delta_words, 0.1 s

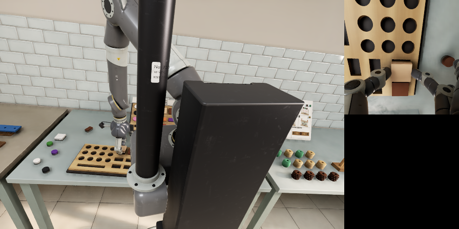R -203 636 743, 0 100 5, 0 -5 100, 40, tips 0 -33 176, 30 110 168, 0 30 178, -30 110 168. Base. Camera 689, 5 48 88, 99 -11 0

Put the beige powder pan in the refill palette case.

R left 1 down 6 tipaway 0 close 15t500504499i500500500m500496499r500500500 B500500500
